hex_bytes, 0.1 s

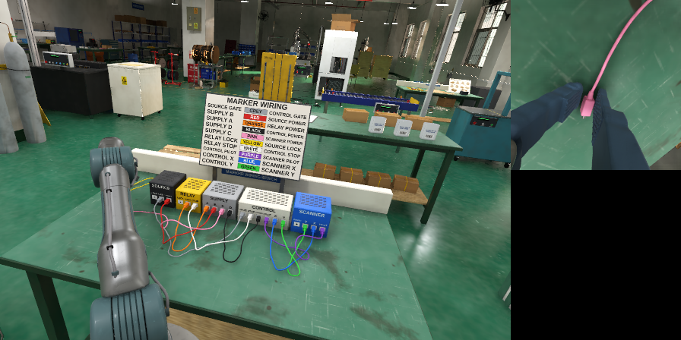R -495 667 969, 10 96 -26, 33 -28 -90, 21. Base. Camera 1481, 3 41 91, 100 -8 0

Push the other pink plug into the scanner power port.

8067F68078187FA81AFFF800800800
